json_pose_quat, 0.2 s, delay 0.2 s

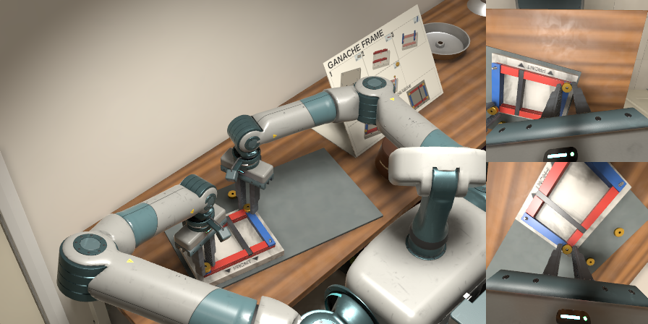R 602 -62 65, 0 0 -100, 96 26 0, 26. L 530 143 65, 0 0 -100, -16 99 0, 25. Base. Camera -299 698 1413, 54 -45 -71, -67 -75 -3
{"right": {"position": [0.602, -0.062, 0.065], "rotation": [0.000, 0.607, 0.795, 0.002], "gripper": 0.026}, "left": {"position": [0.530, 0.143, 0.065], "rotation": [0.000, 0.082, -0.997, -0.001], "gripper": 0.025}, "base": [0.000, 0.000, 0.000]}

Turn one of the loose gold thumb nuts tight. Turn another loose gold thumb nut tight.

{"right": {"rotation": [0.000, 0.706, 0.709, 0.002], "gripper": 0.036}, "left": {"position": [0.530, 0.143, 0.066], "rotation": [0.002, -0.433, -0.901, 0.000], "gripper": 0.019}}
